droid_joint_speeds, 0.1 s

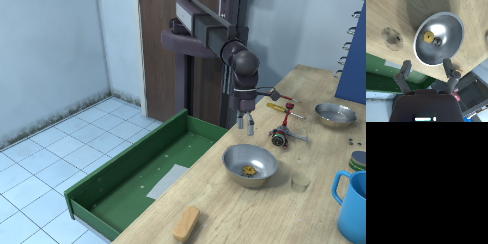R joints -47 159 151 0 -72 90, 632 617 923, 21 22 -95, 66 69 30, 63. Torso joints 609. Camera 1321 877 1395, -69 -49 -53, -58 82 0

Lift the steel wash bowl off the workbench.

[0.00, -0.007, -0.008, 0.00, 0.06, 0.00, 0.10, -0.102]
